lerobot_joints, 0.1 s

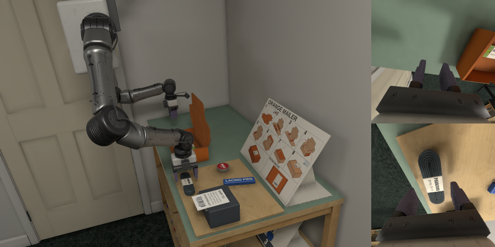R joints -9 52 -35 101 38 -63 -53, 268 -375 61, 0 0 -100, 100 -5 0, 71. L joints -9 -1 -13 108 -3 -99 14, 329 147 123, 0 0 -100, 2 -100 0, 32. Torso joints 672. Base. Camera 106 -1311 727, 18 89 -41, 97 -24 -10
{"right_j1.pos": -9.0, "right_j2.pos": 51.7, "right_j3.pos": -35.3, "right_j4.pos": 101.0, "right_j5.pos": 37.7, "right_j6.pos": -63.4, "right_j7.pos": -53.1, "right_grip.pos": 76, "left_j1.pos": -9.1, "left_j2.pos": -1.1, "left_j3.pos": -13.4, "left_j4.pos": 107.7, "left_j5.pos": -3.3, "left_j6.pos": -99.1, "left_j7.pos": 13.8, "left_grip.pos": 34, "t1.pos": 672.0, "forward.pos": 0.0, "left.pos": 0.0, "turn_left.pos": 0.0}

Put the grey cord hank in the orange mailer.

{"right_j1.pos": -8.3, "right_j2.pos": 49.4, "right_j3.pos": -36.4, "right_j4.pos": 96.0, "right_j5.pos": 36.9, "right_j6.pos": -60.6, "right_j7.pos": -55.0, "right_grip.pos": 76, "left_j1.pos": -9.0, "left_j2.pos": -1.1, "left_j3.pos": -13.4, "left_j4.pos": 107.7, "left_j5.pos": -3.3, "left_j6.pos": -99.1, "left_j7.pos": 13.8, "left_grip.pos": 34, "t1.pos": 672.0, "forward.pos": 0.1, "left.pos": 0.0, "turn_left.pos": 0.0}
